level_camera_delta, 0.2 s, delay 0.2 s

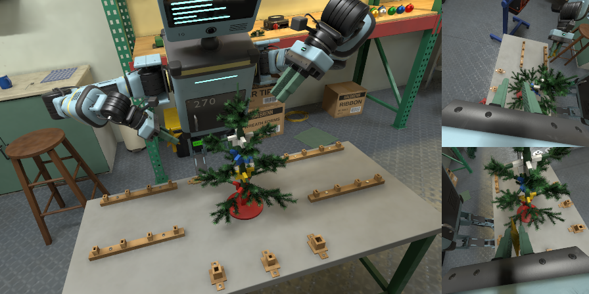R -199 443 727, 68 71 17, 25 0 -97, 15. L 118 246 573, -65 75 -14, -20 0 98, 29. Base. Camera 769, -5 56 83, 100 9 0

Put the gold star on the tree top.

R569400514500500500485 L500501500500500501500
